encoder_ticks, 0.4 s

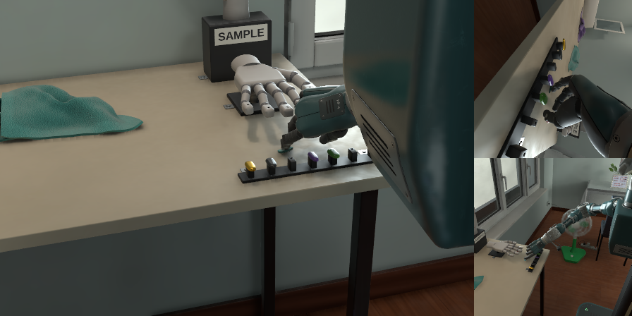R joints 60 39 -90 104 16 -33 -5, 580 3 21, 74 -8 -67, 9 100 -2, 25, tips 18 28 124, 22 91 125, 5 46 118, -9 33 67, -20 34 60. Torso joints 641. Base. Camera -444 301 534, 88 -15 -46, -17 -98 -2
2734,2493,1021,3226,2230,1677,1988,25,18,28,124,22,91,125,5,46,118,-9,33,67,-20,34,60,641,0,0,2048

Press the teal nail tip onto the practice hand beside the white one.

2895,2458,901,3192,2524,1682,1884,26,18,28,124,21,90,125,5,46,119,-10,33,68,-19,34,60,641,0,0,2048
